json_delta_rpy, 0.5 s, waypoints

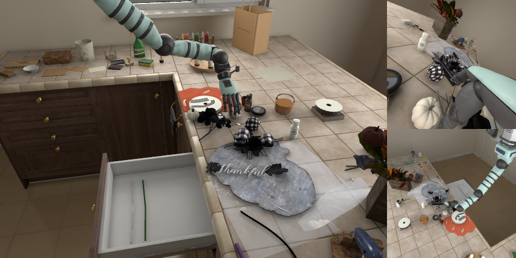R 126 551 998, 8 7 -99, 99 8 9, 96, tips 15 -12 123, 26 105 124, 5 106 125, -16 106 122, -40 102 103. Base. Camera 1188 168 1672, -80 15 -59, 18 98 0

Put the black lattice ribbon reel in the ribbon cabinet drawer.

{"arm": {"position": {"x": 6.3, "y": 90.7, "z": 111.3}, "rotation": {"roll": 11.4, "pitch": -5.2, "yaw": 30.6}}}
